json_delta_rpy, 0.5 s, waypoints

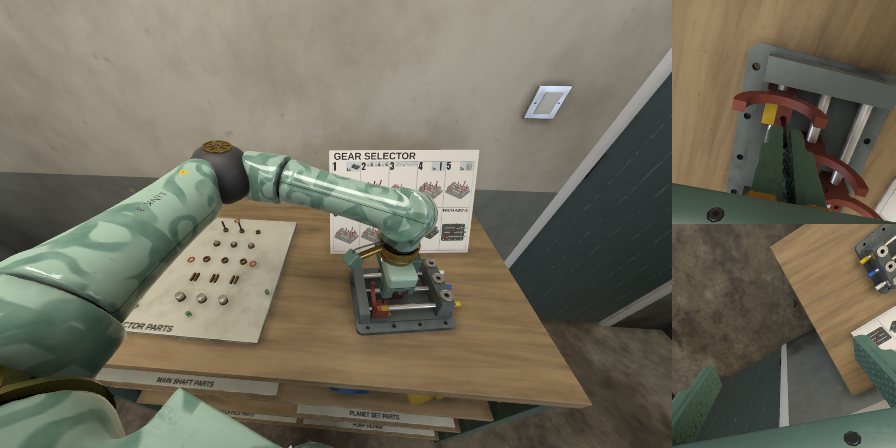R 516 -368 481, 0 0 -100, 0 100 0, 110. L 422 26 102, 1 0 -100, 91 42 1, 4. Base. Camera 136 30 524, 70 27 -66, 36 -93 0

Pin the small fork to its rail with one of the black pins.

{"right": {"position": {"x": 0.2, "y": 0.0, "z": -0.2}}, "left": {"position": {"x": -0.6, "y": 0.9, "z": -8.2}, "rotation": {"roll": 0.0, "pitch": 0.1, "yaw": -0.1}, "grip": 0.00}, "base": {"forward": 0.0, "left": 0.1, "turn_left": 0.0}}
